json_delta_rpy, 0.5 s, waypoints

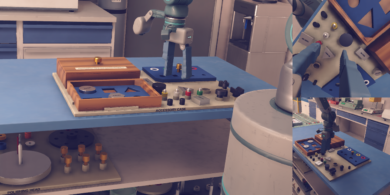R 447 311 79, 0 1 -100, 62 79 1, 57. Base. Camera -906 343 455, 94 2 -33, 5 -100 8

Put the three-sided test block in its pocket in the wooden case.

{"arm": {"position": {"x": 29.0, "y": -36.3, "z": -30.5}, "rotation": {"roll": -0.4, "pitch": -0.3, "yaw": -6.5}}}
